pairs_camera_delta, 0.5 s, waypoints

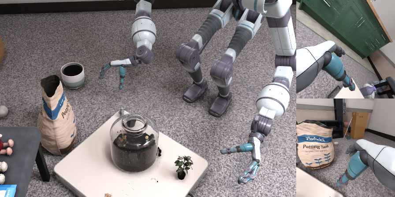R -213 -100 1851, -40 87 29, -86 -46 21, 112, tips 21 -8 153, 30 124 154, 6 124 155. L 366 288 1388, -91 41 -8, -37 -71 59, 119, tips 21 14 152, 30 -130 154, 6 -130 154. Camera 1526, 4 -71 -70

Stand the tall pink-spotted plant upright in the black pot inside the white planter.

R: position x=+147 y=+67 z=-116 rotation rx=-0.3 ry=-7.0 rz=-8.2 thumb thumb_x=+0 thumb_y=+0 thumb_z=+0 index index_x=+0 index_y=+0 index_z=+0 middle middle_x=+0 middle_y=+0 middle_z=+0 | L: position x=+0 y=+0 z=+0 thumb thumb_x=+0 thumb_y=+0 thumb_z=+0 index index_x=+0 index_y=+0 index_z=+0 middle middle_x=+0 middle_y=+0 middle_z=+0
